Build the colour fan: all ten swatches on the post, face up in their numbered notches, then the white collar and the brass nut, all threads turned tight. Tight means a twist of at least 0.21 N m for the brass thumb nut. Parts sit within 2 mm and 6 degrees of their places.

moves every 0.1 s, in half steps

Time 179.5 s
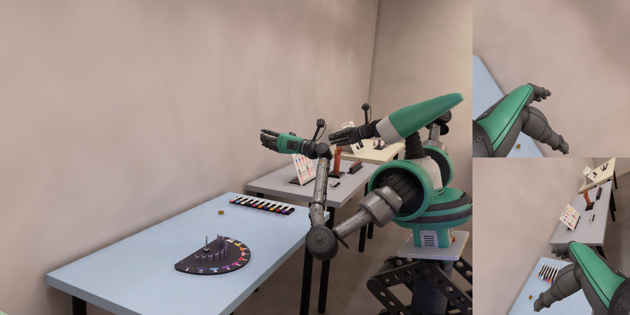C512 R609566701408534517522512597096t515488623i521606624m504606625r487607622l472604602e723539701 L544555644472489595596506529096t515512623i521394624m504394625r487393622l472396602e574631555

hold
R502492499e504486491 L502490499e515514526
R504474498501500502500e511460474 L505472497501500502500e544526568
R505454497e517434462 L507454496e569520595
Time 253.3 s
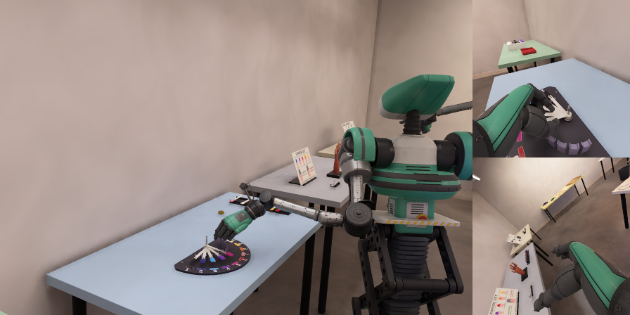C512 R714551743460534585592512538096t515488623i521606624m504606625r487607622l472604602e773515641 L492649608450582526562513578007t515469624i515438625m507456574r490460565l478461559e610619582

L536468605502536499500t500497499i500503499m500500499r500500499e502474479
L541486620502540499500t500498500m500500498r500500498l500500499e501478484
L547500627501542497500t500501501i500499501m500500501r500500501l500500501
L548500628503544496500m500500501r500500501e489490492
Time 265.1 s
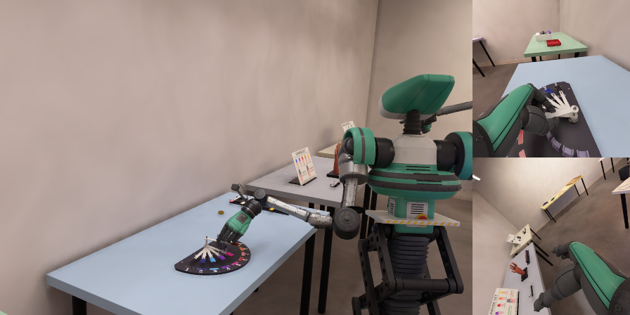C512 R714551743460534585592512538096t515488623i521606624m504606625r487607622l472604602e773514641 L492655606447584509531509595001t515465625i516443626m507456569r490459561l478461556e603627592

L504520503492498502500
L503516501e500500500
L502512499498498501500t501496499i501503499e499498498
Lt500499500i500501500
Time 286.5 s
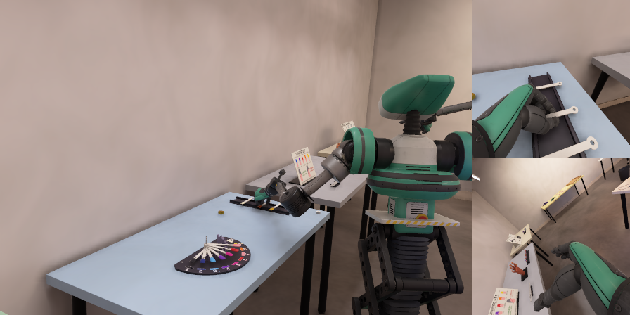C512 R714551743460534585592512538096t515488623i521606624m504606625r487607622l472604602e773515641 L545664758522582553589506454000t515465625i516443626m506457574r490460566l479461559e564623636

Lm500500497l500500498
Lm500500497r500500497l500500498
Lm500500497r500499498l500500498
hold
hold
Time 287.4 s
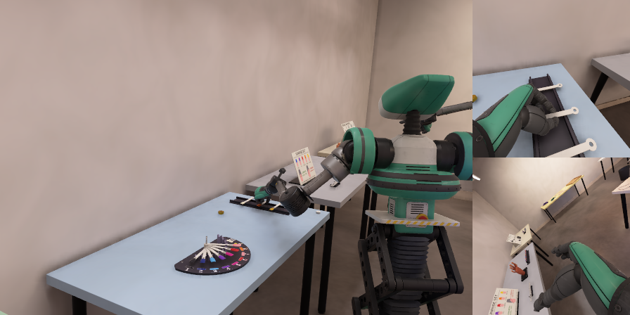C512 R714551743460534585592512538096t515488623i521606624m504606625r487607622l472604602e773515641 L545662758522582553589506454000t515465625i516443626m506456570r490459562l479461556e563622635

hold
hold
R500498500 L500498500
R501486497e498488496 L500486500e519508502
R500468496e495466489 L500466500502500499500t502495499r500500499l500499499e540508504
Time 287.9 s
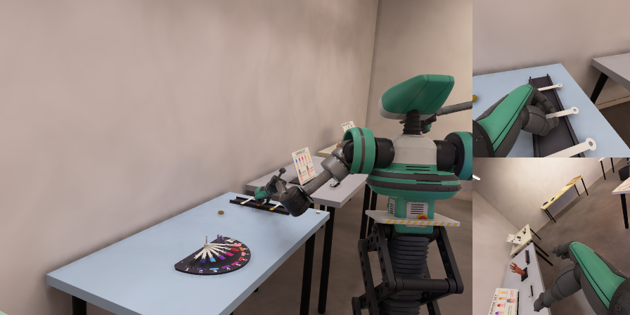C512 R714550743460534585592512538096t515488623i521606624m504606625r487607622l472604602e773514641 L545661758522582553589506454000t515465625i516443626m506456570r490459562l479461556e564623635

R500450496503500501500e491448487 L500450500e552500509
R500444496e492444488 L499444498e551490512
R501446497e493446490 L499446498e548484514
R501454502e493446495 L500454500e540478513
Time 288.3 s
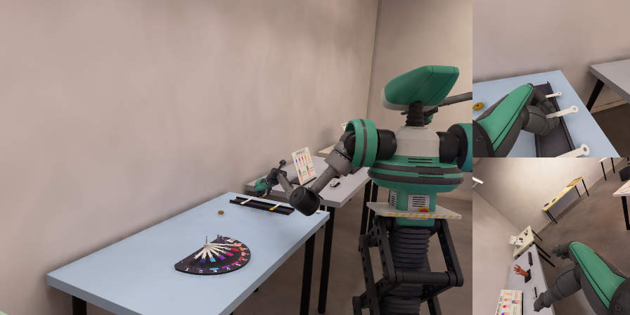C512 R714539742460533586592512538096t515488623i521606624m504606625r487607622l472604602e772504638 L545649758523581554589506454001t516466625i516443626m506456570r490459561l478460556e574621637

R500462504e493448499 L500464500498498501500e540476513
R500474504497500499500e491450505 L500474500e543476514
R502488504e494466505 Le540488513
hold
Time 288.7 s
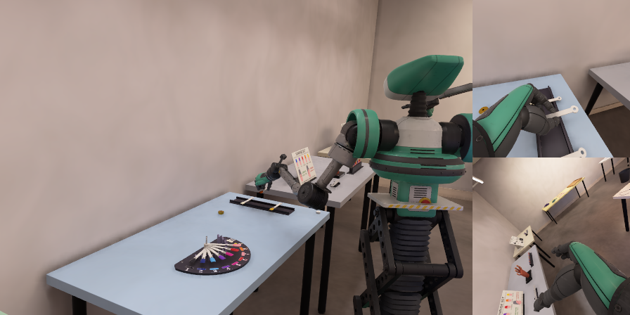C512 R714533743460534585592512538096t515488623i521606624m504606625r487607622l472604602e770494639 L545644758522582554589506454001t516466625i516443626m506456570r490459561l478460556e582617640

hold
R498498501
L500498500
hold
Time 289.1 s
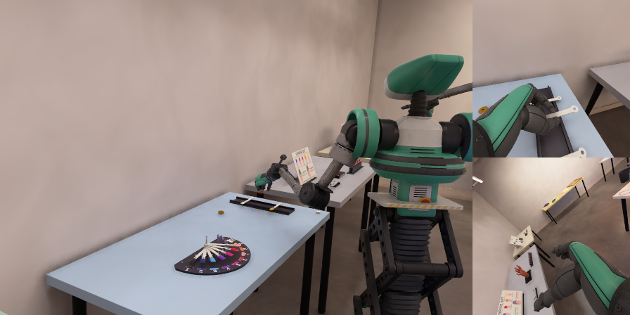C512 R714534743460534585592512538096t515488623i521606624m504606625r487607622l472604602e770494639 L545644758522582553589506455001t516466625i516443626m506456570r490459561l478460556e583617640

B503499506
B509497519
B518496535
B525494549
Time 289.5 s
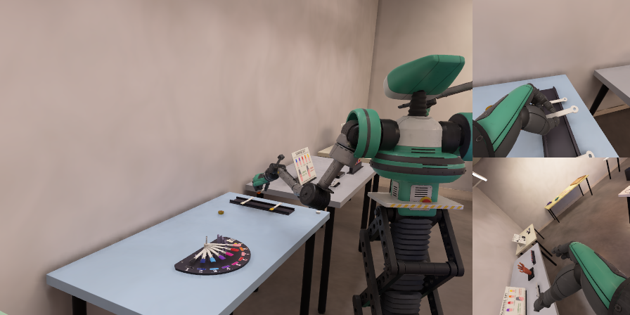C512 R709533747456534583590512543096t515488623i521606624m504606625r487607622l472604602e770494647 L540644754519581555591506459001t516466625i516443626m506456570r490459561l478460556e583617639

B531493560
B535492569
B538492575
B539492578
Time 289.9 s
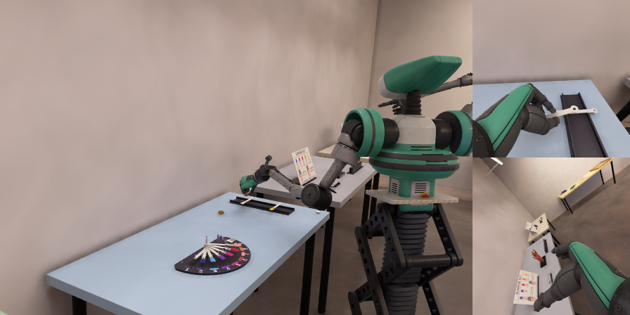C512 R688534767441534573580512559096t515488623i521606624m504606625r487607622l472604602e767494679 L520644742509582557597506477001t516466625i516443626m506456570r490459561l478460556e584617636

Lt499494498 B539492577
B537492573
B533493565
B528494554
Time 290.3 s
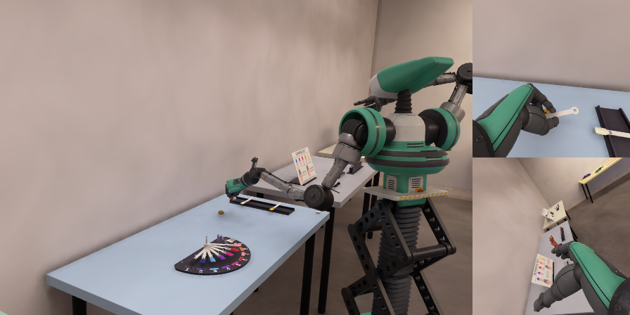C512 R660534783427534560566512574096t515488623i521606624m504606625r487607622l472604602e755494713 L501645724497582557600506497000t514465625i516443626m506456570r490459561l478460556e586617633

B521495541
Lt502495499 B513496527
B505499513
hold
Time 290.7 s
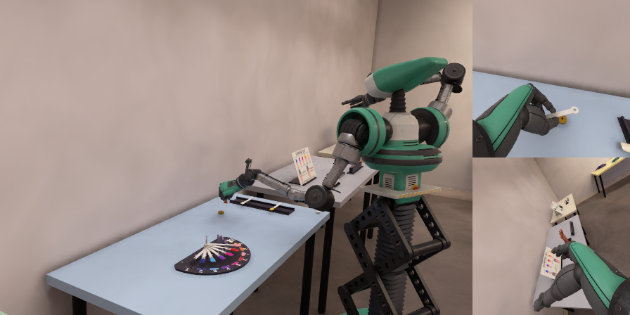C512 R648534788422534553560512579096t515488623i521606624m504606625r487607622l472604602e749494726 L494645715492582557600506506001t515465625i516443626m506456570r490459561l478460556e587617632

hold
hold
hold
hold
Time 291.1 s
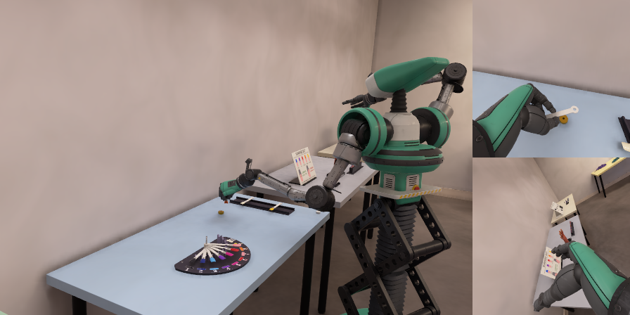C512 R648533787422534553560512579096t515488623i521606624m504606625r487607622l472604602e749494726 L495644714492582557600506506001t515465625i516443626m506456570r490459561l478460556e587617632

L500500491500494500500
L502498472500486500500
L503498445500472500500
L505498421498458501500
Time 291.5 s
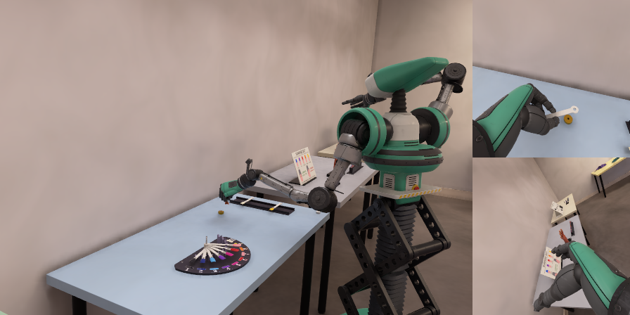C512 R648534787422534553560512579096t515488623i521606624m504606625r487607622l472604602e749494726 L494644709486582556599506516001t516465625i516443626m506456570r490459561l478460556e591619632

L503500397498444501500
L503500379498436501500e560520503
L502500368497430499500e541510488
L501500367497428499500e522502477
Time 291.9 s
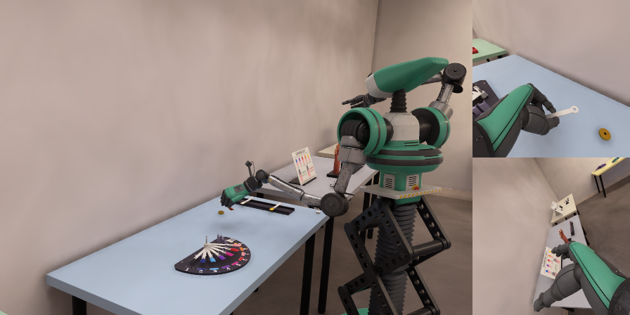C512 R648534787422534553560512579096t515488623i521606624m504606625r487607622l472604602e749494726 L494644685465582545583506555001t516465625i516443626m506456570r490459561l478460556e602623631

L500498368497426499500e510498484
L500500368497426499500e507502501
L500498368499426498500e496500505
L500500368499426498500e487498509
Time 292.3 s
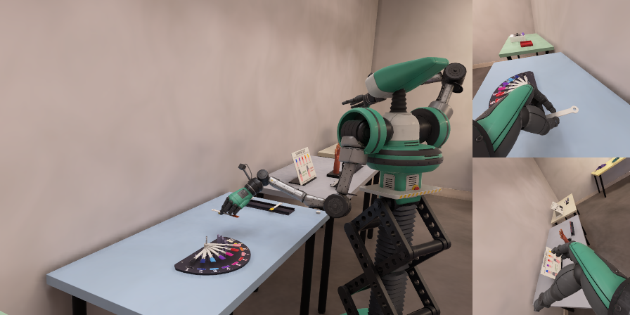C512 R648534787422534553560512579096t515488623i521606624m504606625r487607622l472604602e749494726 L493644657448583521545506589001t516465625i516443626m506456570r490459561l478460556e604623629

L497496367497426499500e477496516
L498500369497428499500e469496523
L497502376499432498500e461492520
L496504387499436498500e455488517
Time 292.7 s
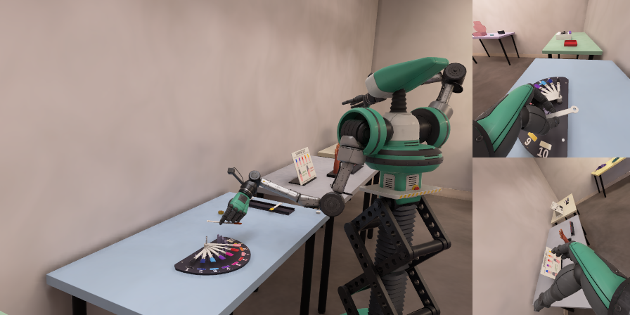C512 R648534787422534553560512579096t515488623i521606624m504606625r487607622l472604602e749494726 L493645630445583494498506600001t516465625i516443626m506456570r490459561l478460556e599622632

L495506411499450498500
L498510436499464498500
L500508464500480500500
L499506485500490500500
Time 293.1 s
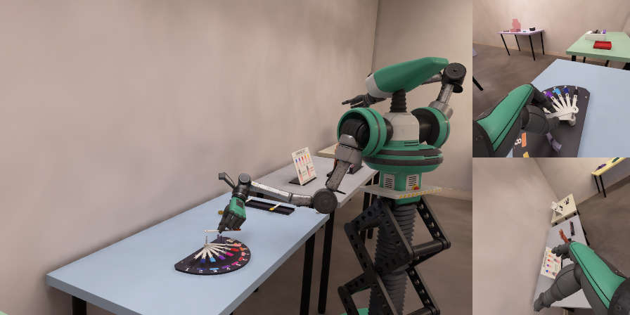C512 R648534787422534553560512579096t515488623i521606624m504606625r487607622l472604602e749494726 L492646615449584479471506596001t516465625i516443626m506456570r490459561l478460556e592620634

hold
hold
hold
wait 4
L500508504499498498500
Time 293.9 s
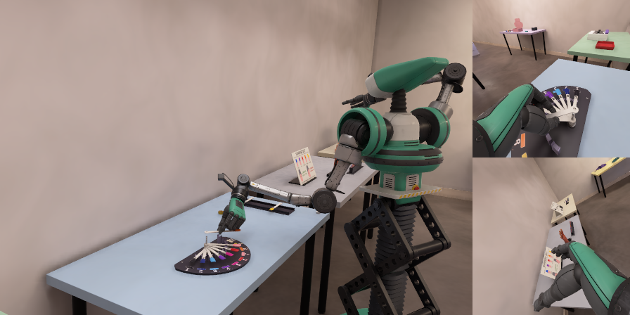C512 R648534787422534553560512579096t515488623i521606624m504606625r487607622l472604602e749494726 L492647615450584478470506595001t516465625i516443626m506456570r490459561l478460556e592620635

L501514506498496496500
L501516506
L499514503
L500512500500498500500
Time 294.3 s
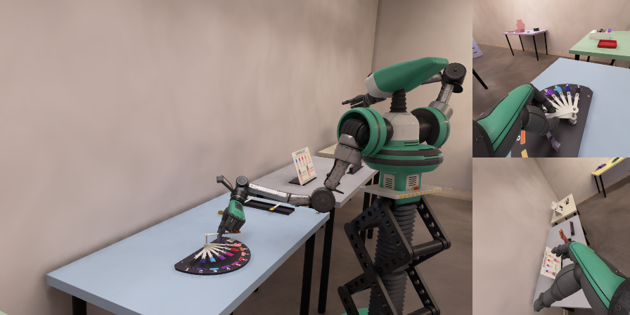C512 R648534787422534553560512579096t515488623i521606624m504606625r487607622l472604602e749494726 L492650616451584477468508595001t516465625i516443626m506456570r490459561l478460556e591619636

L498510496
L498510496
L499510498
L502506499
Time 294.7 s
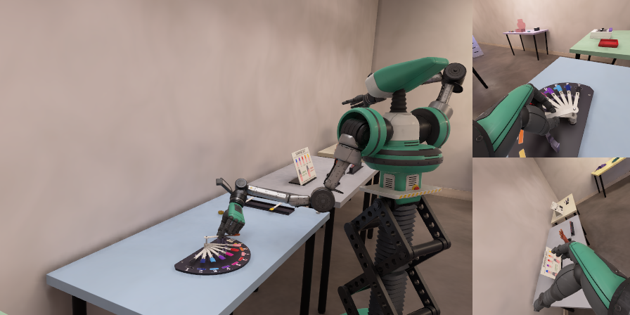C512 R648534787422534553560512579096t515488623i521606624m504606625r487607622l472604602e749494726 L492652615451584476468508594001t516465625i516443626m506456570r490459561l478460556e590619636

L503502501
hold
L500500500
hold
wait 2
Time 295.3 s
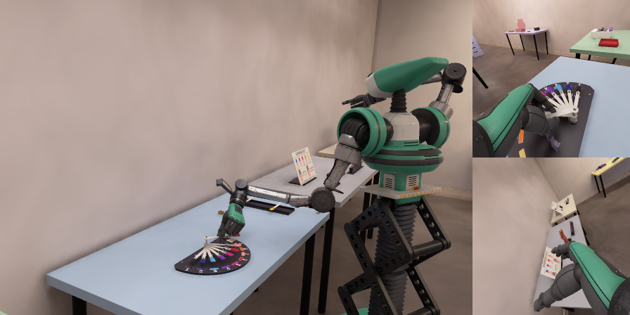C512 R648534787422534553560512579096t515488623i521606624m504606625r487607622l472604602e749494726 L492652615451584476468508594001t516465625i516443626m506456570r490459561l478460556e591619636

L499508503495500498500
L499518503489498497500
L499520503
L500514500495500498500t500496499i501503499
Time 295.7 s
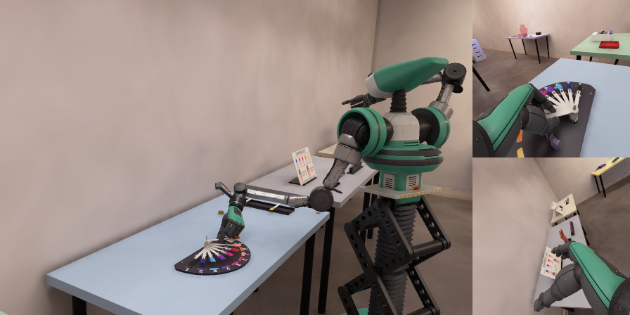C512 R648534787422534553560512579096t515488623i521606624m504606625r487607622l472604602e749494726 L492655616453584472467513593001t516465625i516443626m506456570r490459561l478460556e589619637

L500508500t500499500i500501500
Lt500501500i500499500
Lt500501500
Lt500502500i499498500
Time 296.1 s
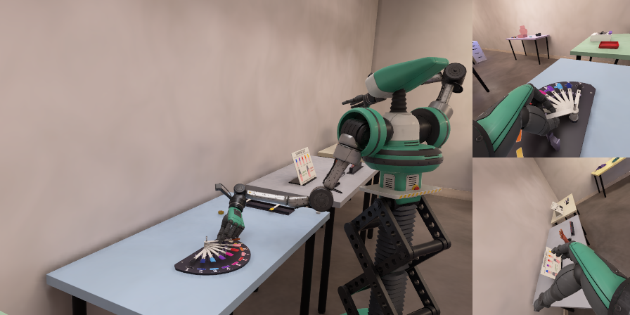C512 R648534787422534553560512579096t515488623i521606624m504606625r487607622l472604602e749494726 L492656616453583471467514593003t515467625i516442626m506457570r490459561l478460556e589619637

Lt500503500i499497500
Lt500504500i499494500m500500501r500500501l500500501
Lt500502499i500496499m500500502r500500502l500500502
Lt500500499m500500502
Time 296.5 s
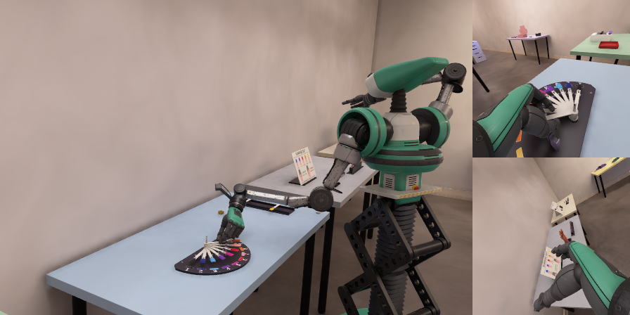C512 R648534787422534553560512579096t515488623i521606624m504606625r487607622l472604602e749494726 L492656616453583471467514594008t515470624i516438626m506456571r490459563l478460557e589619637

Lm500500502r500500502l500500502
Lm500500502r500500502
Lm500500502
Lr500500502
Ll501501501
hold
L500498500
L500490500
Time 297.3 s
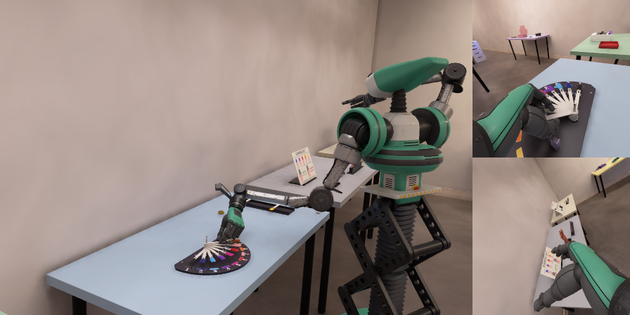C512 R648534787422534553560512579096t515488623i521606624m504606625r487607622l472604602e749494726 L492656616453584471467514594008t515469624i516437625m506456574r490459566l479461559e589619637

L502478504
L509462518500506500500
L518448536500512500500t500499500i500501500
L532450562500524500500t500497499i500503499m500500499r500500499l500500499
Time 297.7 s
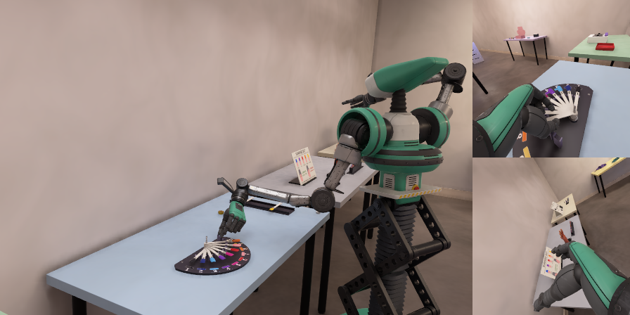C512 R648534787422534553560512579096t515488623i521606624m504606625r487607622l472604602e749494726 L494649619452584473471514595007t515469624i516437625m506456574r490459566l479461559e592620637

L545458587501534502500t500499500i500501500m500500501r500501500l500500501e558520491
L556478606501542502500t500498500i500502500m500500499r500500499l500500499e571520486
L560492617501548502500m500500498r500500498l500500498e566514471
L561500624503552501500t500501500i500499500m500500501r499500500l501500500e546500441
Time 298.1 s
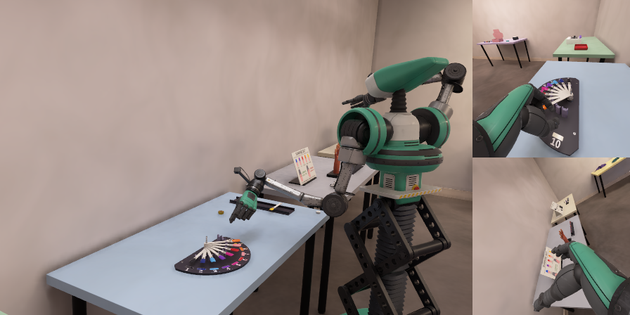C512 R648534787423534553560512579096t515488623i521606624m504606625r487607622l472604602e749494726 L504643640446583488498513599004t515467624i516439625m506456573r490460565l479461558e605624634

L563502623502556499500r500500501l500500501e529494429
L563502623502558499500e522490442
L564504625504560498500e523494461
L562502626504562498500e520494469
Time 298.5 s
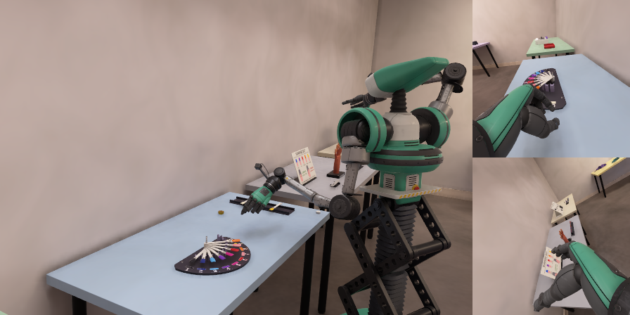C512 R648533787422534553560512579096t515488623i521606624m504606625r487607622l472604602e749494726 L517643665445583511536512592006t515468624i516438625m506457575r490460566l478461559e610622622

L561504624504562498500e514494475
L560502622504564500500e503492476
L558502623504568500500e494492479
L558502623504570498500e484492481
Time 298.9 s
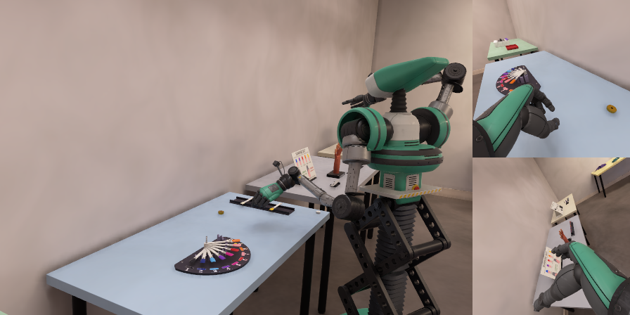C512 R648534787422534553560512579096t515488623i521606624m504606625r487607622l472604602e749494726 L530643691456583535573510568006t515469624i516438625m506456575r490460566l478461559e611621618

L558502626504572498500e471492488
L558504626504574498500e459490494
L555510625503574496500e448490500
L555520625503576496500e439488509
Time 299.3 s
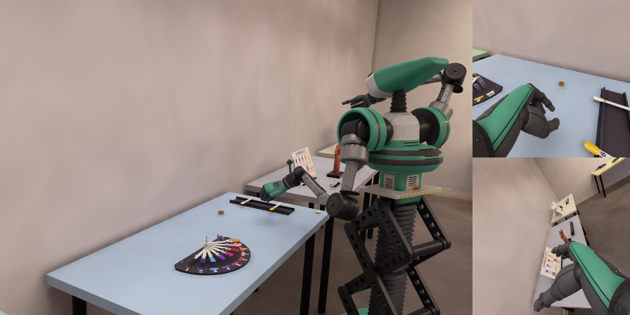C512 R648534787422534553560512579096t515488623i521606624m504606625r487607622l472604602e749494726 L543644717480583553597508524006t515469624i516438625m506456575r490460566l478461559e604620617

L552530624503578496500e431486519
L549540617503576496500e427484528
L541544607503568496500e425480538
L532542585503554496500
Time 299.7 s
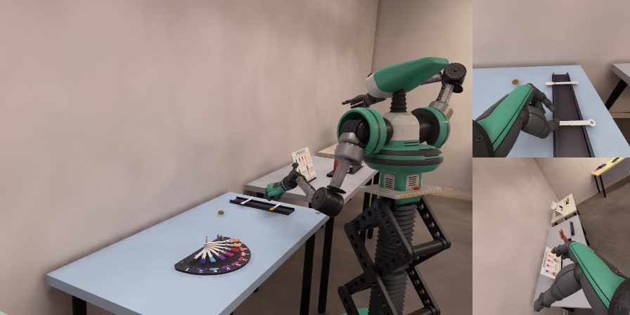C512 R648534787422534553560512579096t515488623i521606624m504606625r487607622l472604602e749494726 L555651742510582556596506473006t515469624i516438625m506456575r490460566l478461559e590617623

L519536560501540497500
L509526531502522499500
L502514513502510499500
L499506503
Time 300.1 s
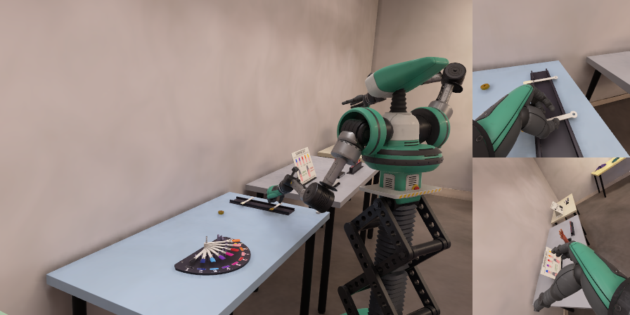C512 R648534787422534553560512579096t515488623i521606624m504606625r487607622l472604602e749494726 L559657750522582553589505455006t515469624i516438625m506456575r490460566l478461559e584615628

L496502500
L497502499
hold
hold
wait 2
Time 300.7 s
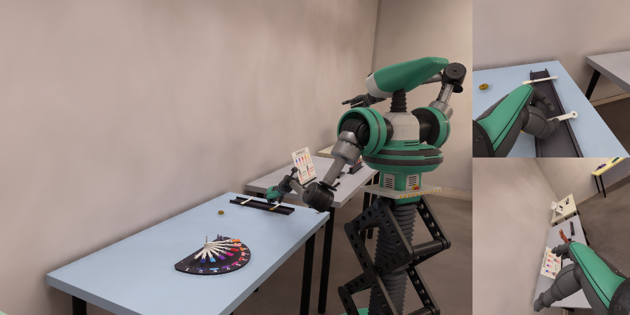C512 R648534787422534553560512579096t515488623i521606624m504606625r487607622l472604602e749494726 L559657750522582553589505455006t515469624i516438625m506456575r490460566l478461559e584615628

L501510502
L504518503
L504522503
L501520502498500501500
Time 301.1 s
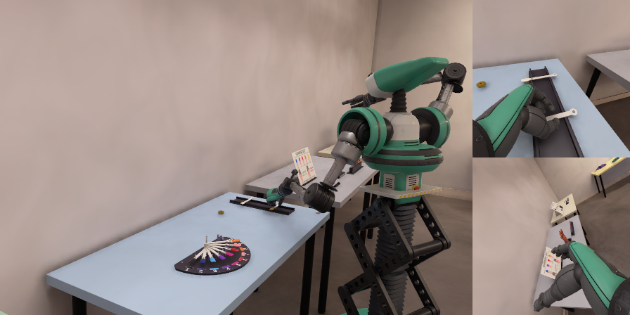C512 R648534787422534553560512579096t515488623i521606624m504606625r487607622l472604602e749494726 L559661750522582553589505455006t515469624i516438625m506456575r490460566l478461559e585616629

L500518500
L500512500
hold
hold
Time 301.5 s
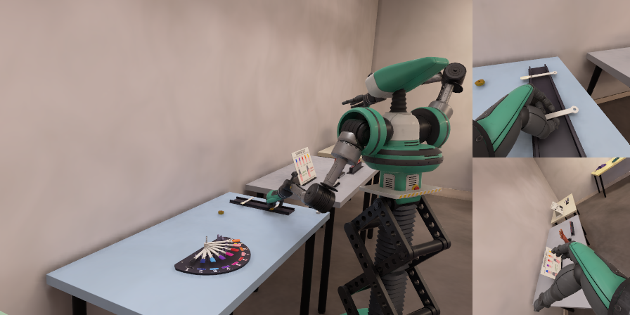C512 R648534787422534553560512579096t515488623i521606624m504606625r487607622l472604602e749494726 L559663751522582553589505455006t515469624i516438625m506456575r490460566l478461559e586616630

hold
Lt500497500i500504500
hold
Li500504500
Lt500497500i500504500
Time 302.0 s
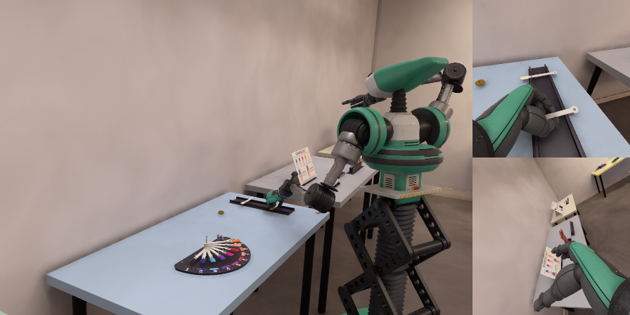C512 R648534787422534553560512579096t515488623i521606624m504606625r487607622l472604602e749494726 L559663751522582553589505455002t515466624i516441625m506456575r490460566l478461559e586616630

Li501504500
Lt500501500i500501499m500500499
Lt500498499i500503498m500500498r500500498l501500499
Lt500496499i500504499m500500497r500500497l501500498
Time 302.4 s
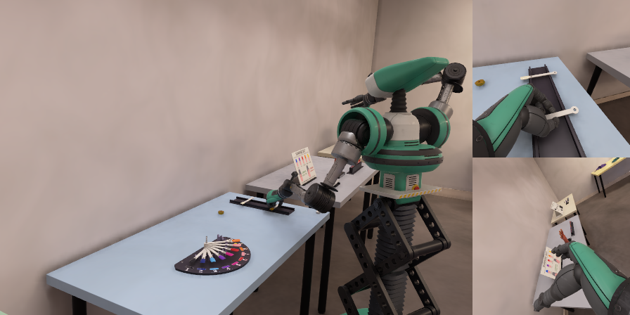C512 R648534787422534553560512579096t515488623i521606624m504606625r487607622l472604602e749494726 L559663751522582553589505455002t515466624i516443625m506456573r490460565l479461559e586616630

Li500503500m500500497l500500497
Lm500500497r500499498
Lr500499498l500499499
Lm500500498
hold
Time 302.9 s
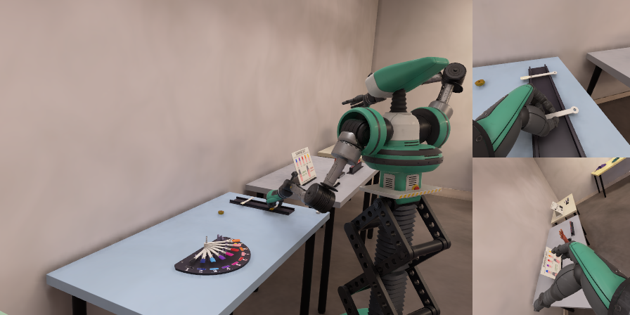C512 R648534787422534553560512579096t515488623i521606624m504606625r487607622l472604602e749494726 L559663751522582553589505455001t515465624i516443626m506456570r490459562l479460556e586616630

L497494495500498500500
L494486485500494500500
L484468463500486500500
L470446437500474500500
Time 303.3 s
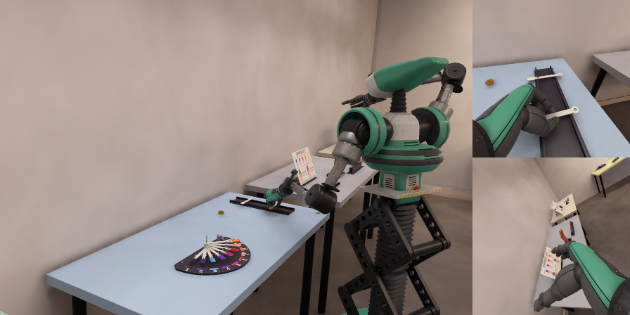C512 R648534787422534553560512579096t515488623i521606624m504606625r487607622l472604602e749494726 L557659746518582554592505461001t515465624i516443626m506456569r490459562l479460556e587616627

L459432411500462500500
L451428390500452500500e530490431
L443438381498446501500
L439456376498440501500
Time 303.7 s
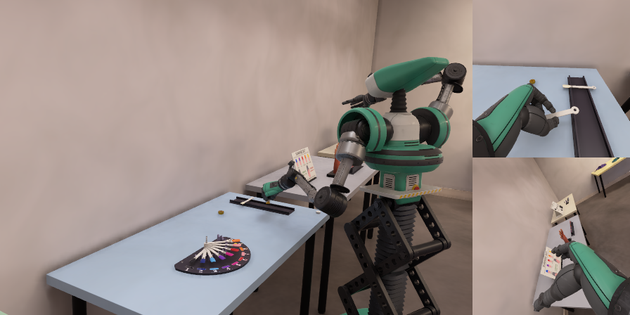C512 R648534787422534553560512579096t515488623i521606624m504606625r487607622l472604602e749494726 L545645723499582557600505494001t515465624i516443626m506456569r490459562l479460556e593614613

L438478374498436501500e559502461
L439492372498434501500e558504473
L440498374497432499500e554508488
L438502374497430499500e549514504
